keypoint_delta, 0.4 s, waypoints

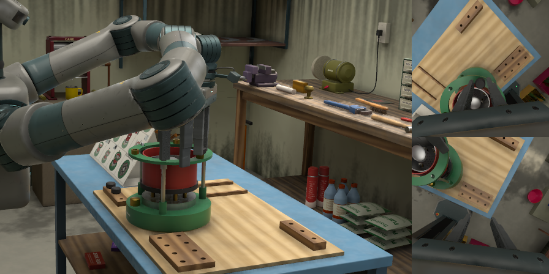R -56 379 1447, 0 100 0, 66 0 -75, 60. L 2 415 1691, 0 100 0, -24 0 -97, 38. Base. Camera 646, 1 22 98, 100 -4 0

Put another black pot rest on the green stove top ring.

R500500500 L493468507502499499500499499 B500500500
